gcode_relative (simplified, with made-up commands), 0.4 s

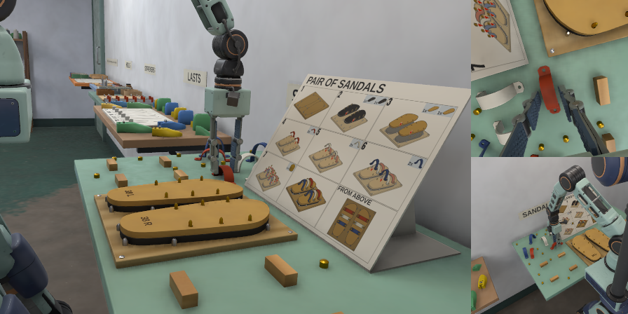R 515 87 35, 0 0 -100, -100 0 0, 38. Base. Camera 122 -788 283, 42 88 -23, 91 -42 5

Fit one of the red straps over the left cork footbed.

G91 G1 X0.0 Y0.0 Z0.0 A0.0 B0.0 C0.0 S18.7
